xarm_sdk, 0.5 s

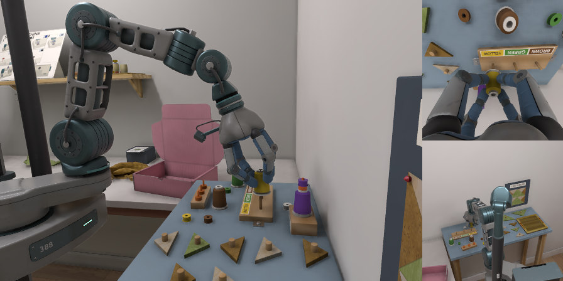R 579 224 96, 37 4 -93, 57 78 26, 29, tips 0 -23 157, 24 0 158, 0 25 158, -22 0 157. Base. Camera 715 -367 301, -38 90 -20, 92 38 -5
arm.set_servo_cartesian([579.5, 223.5, 95.6, 164.3, 15.1, 139.8])
arm.set_gripper_position(152)
arm.move_thumb(0.0, -22.9, 157.4)
arm.move_index(24.4, 0.0, 158.0)
arm.move_middle(0.0, 24.8, 158.0)
arm.move_ring(-22.4, 0.0, 157.2)
base.move(0.0, 0.0, 0.0)

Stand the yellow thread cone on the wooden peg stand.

arm.set_servo_cartesian([579.8, 225.5, 92.1, 164.1, 15.3, 140.1])
arm.set_gripper_position(71)
arm.move_thumb(0.0, -16.3, 154.9)
arm.move_index(12.7, 0.0, 153.5)
arm.move_middle(2.0, 14.8, 154.0)
arm.move_ring(-15.3, 0.0, 154.2)
base.move(0.1, 0.0, 0.0)
